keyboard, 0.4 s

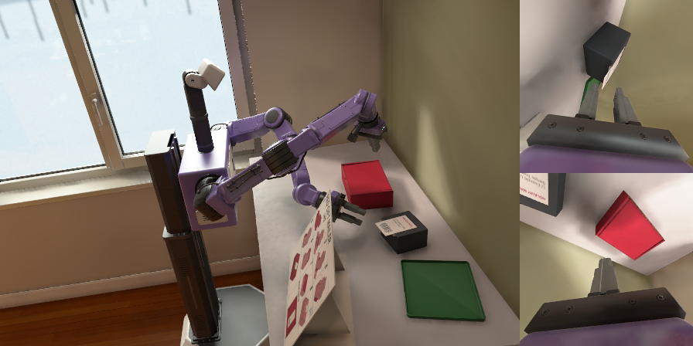R 312 745 1412, 24 93 28, -76 0 65, 0. L 223 928 1259, 85 29 -44, 36 -93 8, 30. Base. Camera 1825, -7 49 87, 99 13 0

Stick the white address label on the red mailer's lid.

L> d34 f9 s18 l3 x6
